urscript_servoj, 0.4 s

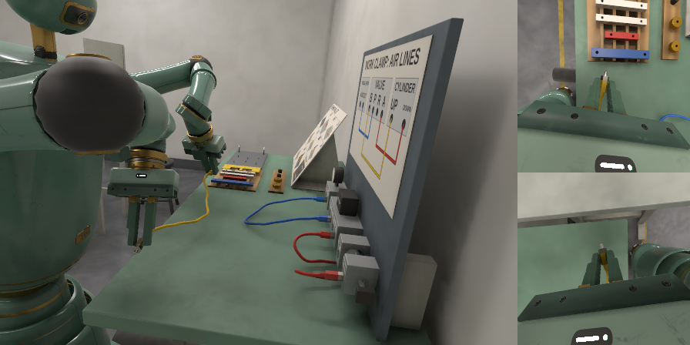R joints 117 26 -103 132 -131 133 -37, 362 -171 80, 5 -48 -88, -100 -6 -3, 14. L joints 129 42 -119 135 -135 118 -59, 418 256 80, 17 45 -88, 95 -31 3, 14. Torso joints 211. Base. Camera 557 -655 368, 0 95 -30, 100 2 7
servoj([2.0386, 0.4452, -1.7955, 2.3070, -2.2870, 2.3240, -0.6479]) # right
rq_move(224) # right
servoj([2.2563, 0.7322, -2.0685, 2.3508, -2.3607, 2.0629, -1.0314]) # left
rq_move(224) # left
set_torso([0.211])
set_base([0.000, 0.000, 0.0000])

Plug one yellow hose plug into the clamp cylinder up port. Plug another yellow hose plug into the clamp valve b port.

servoj([2.2427, 0.4976, -1.8365, 2.2458, -2.2827, 2.1860, -1.0686]) # right
rq_move(255) # right
servoj([2.3637, 0.7255, -2.0186, 2.2426, -2.3066, 1.9158, -1.3885]) # left
rq_move(255) # left
set_base([0.000, 0.000, 0.0001])
